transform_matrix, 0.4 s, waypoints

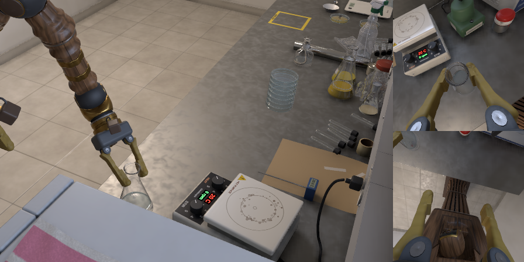R 361 54 1233, 0 0 -100, 0 -100 0, 100. L 470 331 1022, 68 -26 -68, -36 -93 0, 33. Camera 893 -273 1716, -32 73 -61, 90 43 4
right matrix: 1.000 -0.001 -0.001 0.361 -0.001 -1.000 -0.004 0.054 -0.001 0.004 -1.000 1.233; gripper: 0.100
left matrix: 0.639 -0.357 0.681 0.470 -0.242 -0.934 -0.263 0.331 0.730 0.003 -0.683 1.022; gripper: 0.033

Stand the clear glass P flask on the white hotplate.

right matrix: 1.000 -0.001 0.000 0.361 -0.001 -1.000 -0.003 0.053 0.000 0.003 -1.000 1.233
left matrix: 0.638 -0.358 0.682 0.471 -0.244 -0.934 -0.262 0.331 0.730 0.001 -0.683 1.044; gripper: 0.000
